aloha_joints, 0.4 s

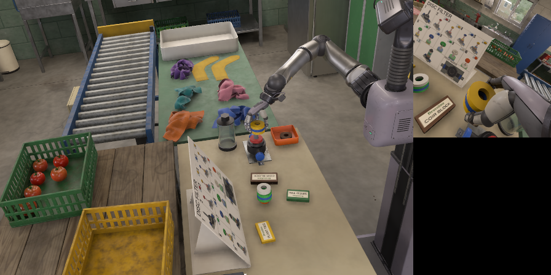R joints 139 65 39 117 87 37 -121, 506 -160 196, 0 38 -93, 100 -1 0, 48, tips 13 8 105, 20 68 105, 5 69 105, -8 36 47. Torso joints 772. Base. Camera 750 1170 1093, -2 -83 -56, -99 10 -10
[2.429, 1.133, 0.673, 2.042, 1.526, 0.649, -2.108, 0.60, 0.013, 0.008, 0.105, 0.020, 0.068, 0.105, 0.005, 0.069, 0.105, -0.008, 0.036, 0.047, 0.772, 0.000, 0.000, 0.000]

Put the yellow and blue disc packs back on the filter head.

[2.545, 1.422, 0.660, 1.937, 1.710, 0.844, -2.561, 0.41, 0.015, 0.031, 0.101, 0.019, 0.056, 0.104, 0.005, 0.056, 0.102, -0.008, 0.036, 0.047, 0.772, 0.000, 0.000, 0.000]
